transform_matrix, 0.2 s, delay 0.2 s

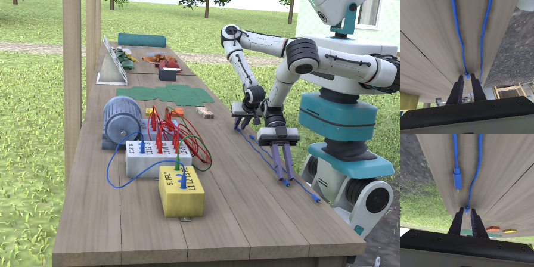R 254 -363 844, -11 -71 -69, 99 -15 0, 22. L 338 199 845, 10 72 -69, -99 14 1, 22. Base. Camera 1062 1375 1369, -33 -90 -29, -94 32 7
right matrix: 0.105 0.988 -0.113 0.254 0.686 -0.154 -0.711 -0.363 -0.720 -0.003 -0.694 0.844; gripper: 0.022
left matrix: -0.104 -0.990 0.099 0.338 -0.683 0.143 0.716 0.199 -0.723 0.007 -0.691 0.845; gripper: 0.022
base: 0.000 0.000 0.000

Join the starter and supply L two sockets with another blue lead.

right matrix: 0.105 0.989 -0.108 0.254 0.686 -0.150 -0.712 -0.366 -0.720 0.001 -0.694 0.836
left matrix: -0.104 -0.989 0.101 0.339 -0.685 0.145 0.714 0.202 -0.721 0.005 -0.693 0.836
